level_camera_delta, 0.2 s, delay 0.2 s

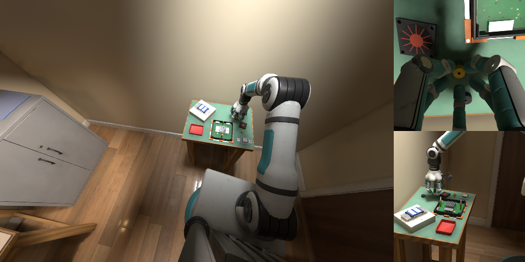R 302 793 597, -1 100 0, -37 0 93, 29, tips 0 -23 146, 21 -7 146, 13 18 147, -13 18 147, -22 -7 147. Camera 834, 0 86 51, 100 0 0

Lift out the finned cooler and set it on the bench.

R500492499500500500500t500499500i501500501m500500500r499500500l499500500
